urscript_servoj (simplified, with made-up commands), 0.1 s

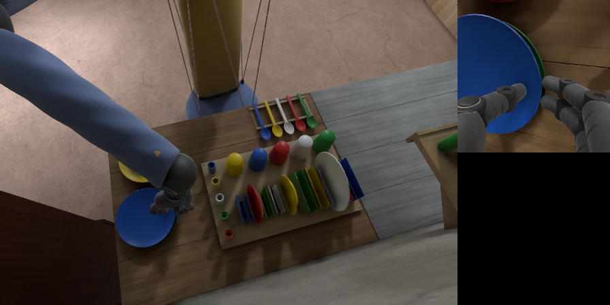R joints 90 42 -124 90 -67 -9 53, 764 -437 46, -1 -25 -97, 7 97 -25, 21, tips 0 -22 177, 15 21 178, -15 22 178. Torso joints 853. Base. Camera 983 -314 927, -37 14 -92, 33 94 1
servoj([1.5720, 0.7326, -2.1680, 1.5626, -1.1712, -0.1585, 0.9170])
rq_move(220)
set_thumb([0.000, -0.022, 0.177])
set_index([0.015, 0.021, 0.178])
set_middle([-0.015, 0.022, 0.178])
set_torso([0.853])
set_base([0.000, 0.000, 0.0000])

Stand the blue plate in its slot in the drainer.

servoj([1.5641, 0.7352, -2.1680, 1.5586, -1.1620, -0.1642, 0.9108])
rq_move(234)
set_thumb([0.000, -0.017, 0.177])
set_index([0.015, 0.016, 0.178])
set_middle([-0.015, 0.017, 0.178])
